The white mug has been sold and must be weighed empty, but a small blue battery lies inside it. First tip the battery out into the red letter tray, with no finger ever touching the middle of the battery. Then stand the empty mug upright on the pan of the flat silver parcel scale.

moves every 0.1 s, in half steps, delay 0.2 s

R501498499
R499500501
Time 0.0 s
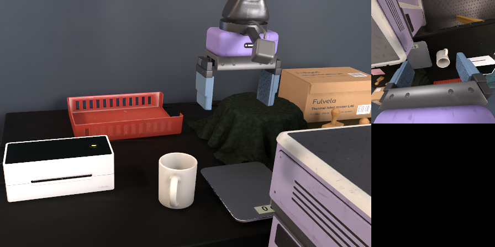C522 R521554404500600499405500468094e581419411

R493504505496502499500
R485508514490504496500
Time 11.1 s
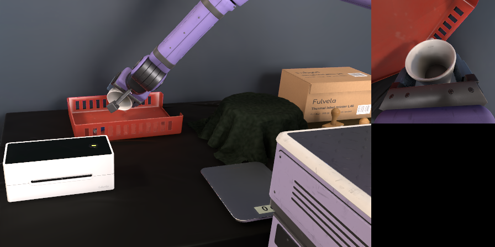C522 R456601551455555571421439497077e551500501

hold
R503496500
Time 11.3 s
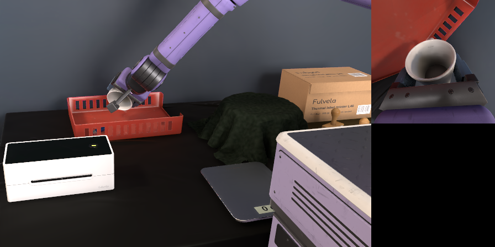C522 R456601551455555571421439497077e551500501

hold
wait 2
R508492491499500501500
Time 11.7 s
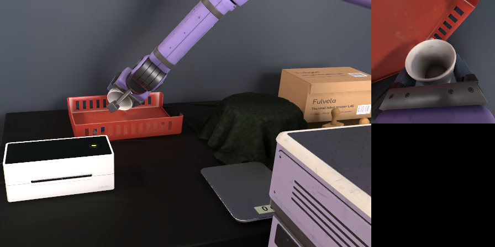C522 R456601551455555571421439497077e551500501

R515486484493500505500
R525478472485500508500
R537472461478500510500e546452530
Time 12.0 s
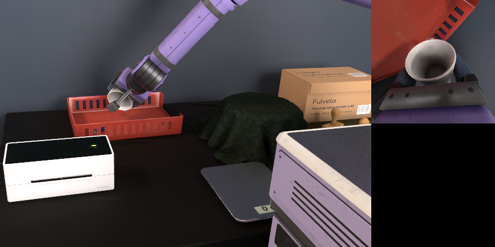C522 R457601550455555570421439497077e552499501

R549464447472498513500
R553460440467498516500
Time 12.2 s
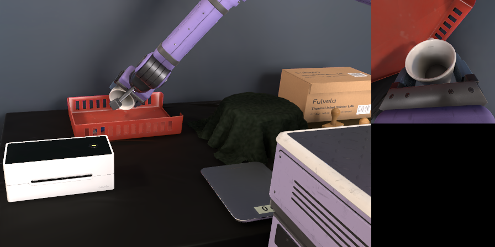C522 R459599547454557567423437501077e554496503

R554460436464498516500
R557462433463500515500
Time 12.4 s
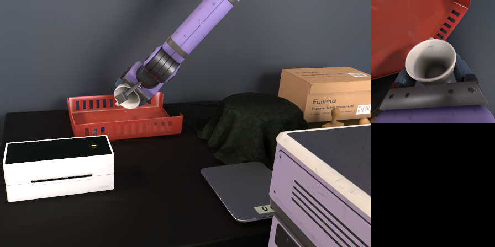C522 R464596542450562561426434507077e561489507

R557468433464500514500
R557472433464498514500e579478541
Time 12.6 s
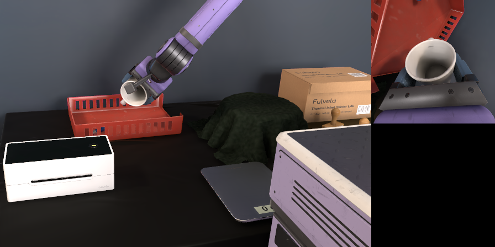C522 R470591535446566552430430515077e568483511

R556480434464498514500e582494546
R557486433463500515500
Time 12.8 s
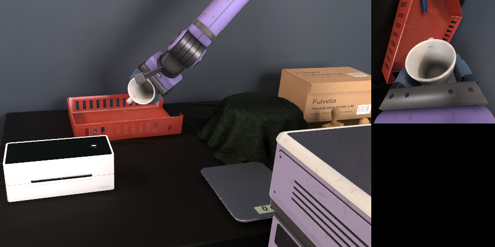C522 R476588528443570543433430525077e576478514

R557492430463500515500
R555496431462498512500
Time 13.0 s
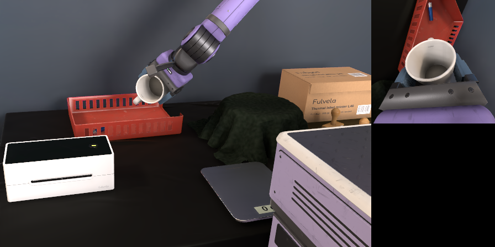C522 R481586521439572533437430534077e585477519

R555502429462498512500
R555506429462498512500
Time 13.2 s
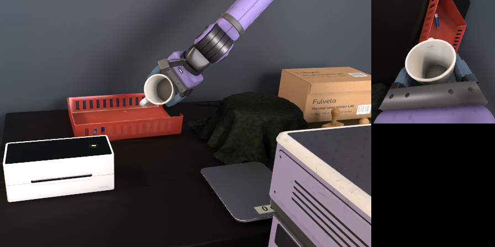C522 R487585514435572523441432543077e594479524

R557510430461498514500
R557510430461498514500
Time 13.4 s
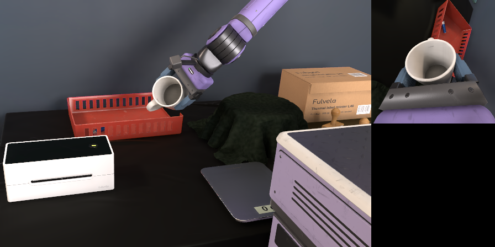C522 R493585507432572513443436552077e602483528

R557512427461498514500
R557512427462496512500e591610530
